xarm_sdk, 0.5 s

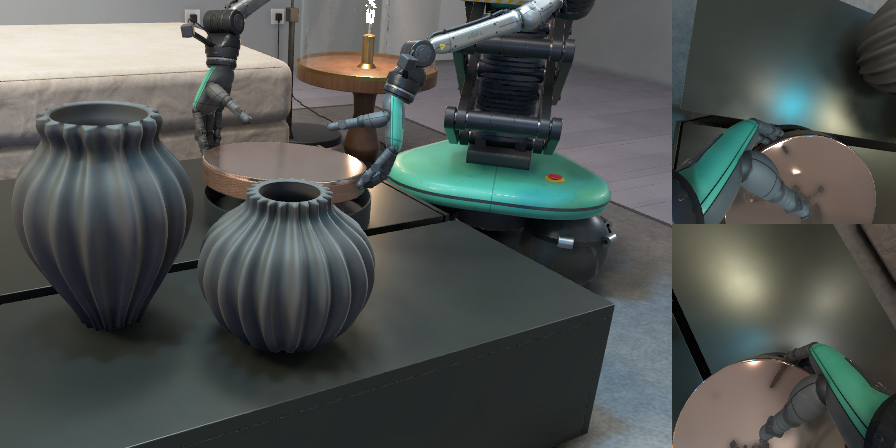R 550 -513 414, 40 61 -69, -7 -73 -68, 96, tips 15 -12 123, 21 105 125, 4 107 125, -12 108 121, -28 105 102. L 581 -259 415, 24 -82 -53, -19 -57 80, 96, tips 15 13 123, 21 -105 124, 4 -107 125, -13 -106 122, -28 -104 102. Camera 1879 27 810, -90 -21 -37, -25 97 5
right.set_servo_cartesian([550.0, -512.6, 414.3, -135.2, -14.5, -19.4])
right.set_gripper_position(850)
right.move_thumb(14.7, -12.1, 123.0)
right.move_index(21.0, 104.6, 124.6)
right.move_middle(4.2, 106.8, 125.3)
right.move_ring(-12.3, 107.7, 121.3)
right.move_little(-28.3, 104.7, 101.9)
left.set_servo_cartesian([581.5, -259.2, 415.0, 123.3, -16.9, 5.4])
left.set_gripper_position(850)
left.move_thumb(14.9, 12.7, 122.8)
left.move_index(20.7, -105.5, 124.3)
left.move_middle(3.7, -106.8, 125.2)
left.move_ring(-12.8, -106.3, 121.7)
left.move_little(-28.0, -104.2, 102.3)

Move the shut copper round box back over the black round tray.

right.set_servo_cartesian([548.1, -501.8, 405.0, -131.7, -19.6, -21.0])
right.set_gripper_position(776)
right.move_thumb(14.8, -11.7, 123.4)
right.move_index(20.9, 105.6, 124.2)
right.move_middle(3.9, 93.0, 127.1)
right.move_ring(-13.4, 87.9, 125.4)
right.move_little(-27.8, 104.8, 102.2)
left.set_servo_cartesian([573.7, -272.6, 410.8, 118.6, -21.9, 6.8])
left.set_gripper_position(790)
left.move_thumb(14.9, 11.9, 123.3)
left.move_index(20.6, -105.0, 124.4)
left.move_middle(3.4, -85.1, 127.1)
left.move_ring(-13.6, -93.8, 124.7)
left.move_little(-28.0, -103.7, 102.7)
